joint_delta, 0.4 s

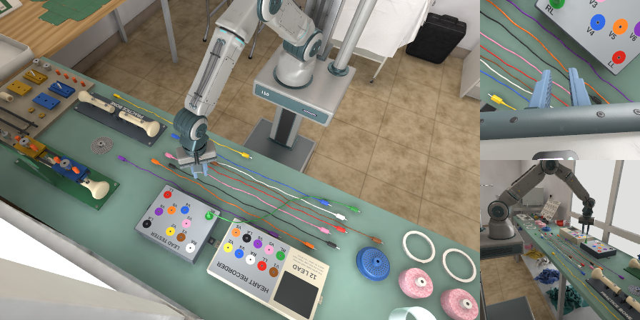R joints 15 41 8 90 1 45 -56, 635 -76 173, 8 9 -99, 72 -69 -1, 22. Torso joints 567. Base. Camera 951 207 958, -46 -22 -86, -49 87 5

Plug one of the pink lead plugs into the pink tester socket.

R419529415472323602469500 B500500500
